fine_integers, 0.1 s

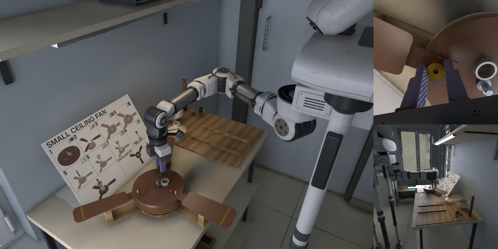R 646 212 893, 0 -1 -100, -91 41 0, 24. Base. Camera 102 836 1624, 46 -69 -55, -84 -54 -2
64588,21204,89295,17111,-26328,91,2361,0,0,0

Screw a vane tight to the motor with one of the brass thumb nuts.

64591,21196,89300,9980,-29812,85,22,2,-2,0
